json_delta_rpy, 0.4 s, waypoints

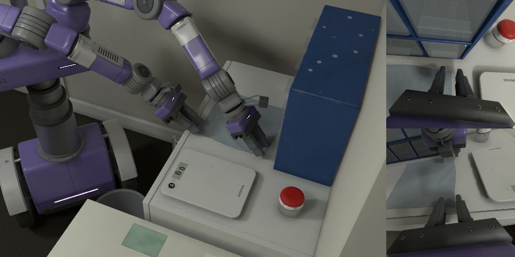R 516 391 826, 54 61 -58, 75 -66 0, 27. L 669 527 829, 50 40 -77, 62 -79 0, 27. Camera 1393 17 1805, -64 27 -72, 38 93 1

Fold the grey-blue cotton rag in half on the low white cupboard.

{"right": {"position": {"x": 5.5, "y": 5.2, "z": -7.7}, "rotation": {"roll": 0.5, "pitch": -0.2, "yaw": 0.0}}, "left": {"position": {"x": 2.0, "y": 2.4, "z": -8.0}, "rotation": {"roll": 0.1, "pitch": -0.1, "yaw": 0.0}}}
